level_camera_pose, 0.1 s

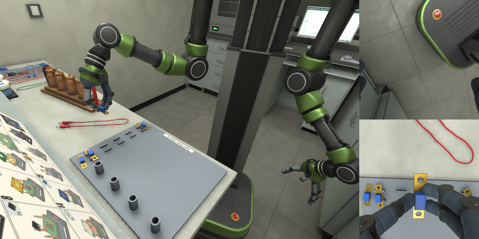R -266 346 573, 0 100 0, 54 0 84, 8, tips 0 -12 145, 12 13 147, -12 13 146. L 561 663 505, -5 99 14, -43 -15 89, 126, tips 0 75 145, 12 -74 147, -12 -74 147. Base. Camera 1337, 3 56 83, 100 -6 0
R434586393500600500554500584008t500500500i500500500m500500500 L640666376495599514457485589126t500500500i500500500m500500500 B500500500

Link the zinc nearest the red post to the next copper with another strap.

R430576407501600501546499589000t500509496i500493497m500493497
